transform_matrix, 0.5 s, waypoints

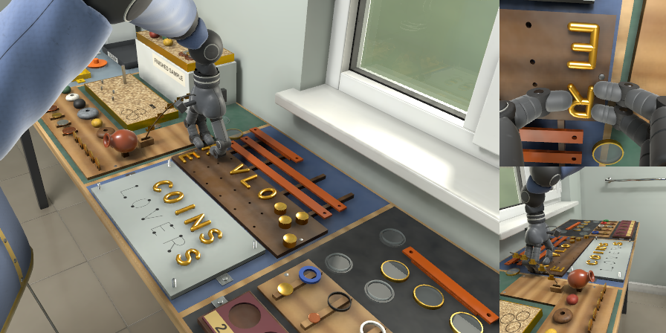R 569 345 1, 1 0 -100, -53 85 -1, 23, tips 0 -24 159, 15 22 160, -15 21 160. Base. Camera 596 -680 623, 6 83 -55, 100 -6 2
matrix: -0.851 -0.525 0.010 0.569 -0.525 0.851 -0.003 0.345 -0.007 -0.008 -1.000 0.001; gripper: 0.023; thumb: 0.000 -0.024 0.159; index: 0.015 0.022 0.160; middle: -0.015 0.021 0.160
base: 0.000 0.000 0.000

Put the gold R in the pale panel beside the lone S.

gripper: 0.007; thumb: 0.000 -0.018 0.155; index: 0.015 0.019 0.159; middle: -0.015 0.018 0.159
